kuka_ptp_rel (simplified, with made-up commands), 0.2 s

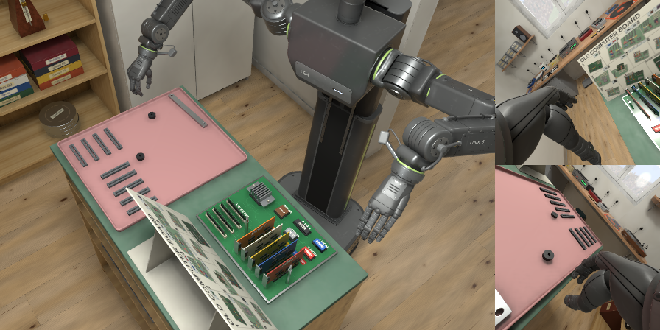R joints 61 107 -92 105 102 -22 -16, 359 -539 55, 0 0 -100, 100 8 0, 28, tips 13 19 105, 20 60 106, 5 59 105, -8 34 56, -18 33 50. L joints 144 74 -123 106 90 -72 31, 499 359 342, 0 0 -100, -100 0 0, 81, tips 13 10 103, 18 -89 104, 3 -90 105, -11 -90 102, -24 -88 86. Torso joints 756. Base. Camera 1124 482 1202, -51 -37 -78, -64 77 4

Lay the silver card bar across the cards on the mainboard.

R: PTP_REL {A1 0.28, A2 -0.12, A3 -0.34, A4 -0.49, A5 0.97, A6 -0.04, A7 -1.05}
R: GRIP(27.9)
L: PTP_REL {A1 0.07, A2 -0.23, A3 0.05, A4 0.24, A5 -0.05, A6 -0.10, A7 0.40}
SET_base({forward 10.4, left 46.0, turn_left -2.70})
